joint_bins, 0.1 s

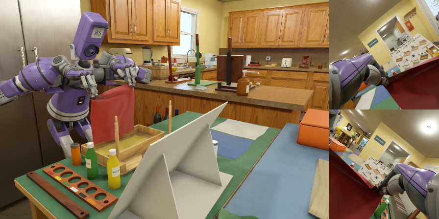R joints 98 68 -44 123 42 -68 51, 592 -266 252, 53 1 -84, 84 1 53, 0, tips 14 39 126, 25 49 125, 6 49 127, -10 43 56. L joints 120 11 -68 107 21 -104 72, 588 -55 272, 53 1 -85, -85 -1 -53, 0, tips 15 -40 126, 25 -48 125, 8 -49 127, -10 -43 56. Torso joints 319. Base. Camera 1352 -762 424, -60 76 -26, 78 62 1

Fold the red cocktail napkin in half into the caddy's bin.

128 128 128 128 128 128 128 0 128 128 128 128 128 128 128 128 128 128 128 128 128 128 128 128 128 128 128 0 128 128 128 128 128 128 128 128 128 128 128 128 128 128 128 128
